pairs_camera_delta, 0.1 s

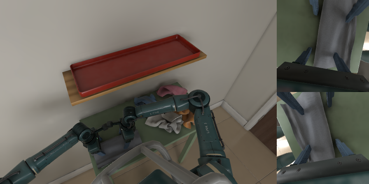R -81 253 865, -21 72 66, -34 -68 64, 82. L -193 284 842, 22 57 79, 33 72 -61, 73. Base. Camera 836, -1 -67 -75

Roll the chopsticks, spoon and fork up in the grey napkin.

R: position x=-1 y=+3 z=+3 rotation rx=+0.1 ry=+0.0 rz=-0.1 | L: position x=+1 y=+2 z=+4 rotation rx=+0.0 ry=-0.1 rz=+0.0 | base forward=+0 left=+0 turn_left=+0.0
